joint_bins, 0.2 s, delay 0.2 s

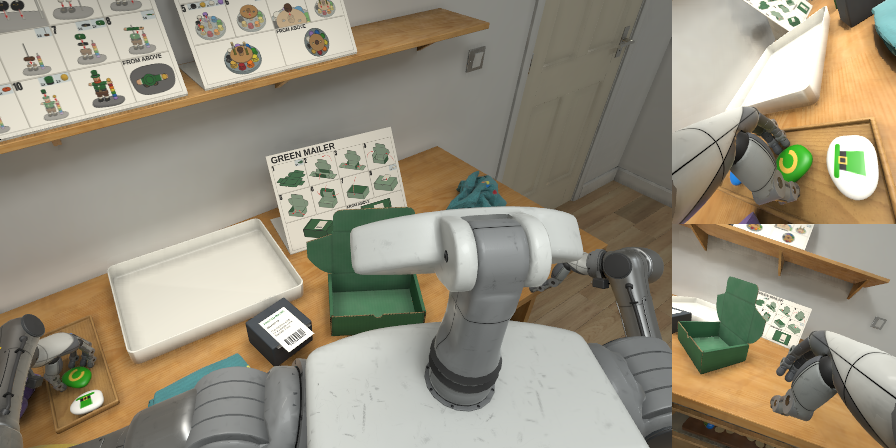R joints 4 33 18 119 73 -77 -9, 548 -363 975, 15 45 -88, 85 39 34, 30, tips 15 27 134, 25 74 135, 6 73 135, -11 74 132. L joints -4 65 6 77 92 -58 -51, 469 706 842, 3 4 -100, -90 44 -1, 52, tips 12 -13 134, 25 -84 136, 7 -80 136, -11 -64 132. Torso joints 784. Base. Camera -211 137 1780, 78 -5 -62, -7 -100 -2

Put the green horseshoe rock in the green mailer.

128 128 128 128 128 128 128 74 128 128 128 128 128 128 128 128 128 128 128 128 128 128 128 128 128 128 128 119 128 128 128 128 131 128 128 128 128 128 129 128 128 128 128 128
